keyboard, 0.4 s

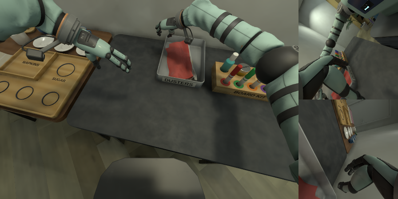R 74 364 557, 0 86 51, -97 -14 22, 30, tips 13 18 105, 18 61 106, 3 61 105. L -110 273 257, 18 97 14, -96 14 22, 81, tips 13 10 103, 18 -89 104, 4 -90 105. Base. Head 0 49. Camera 468, 0 88 48, 100 0 0

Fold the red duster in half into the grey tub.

R> d1 w1 L> d1 w1
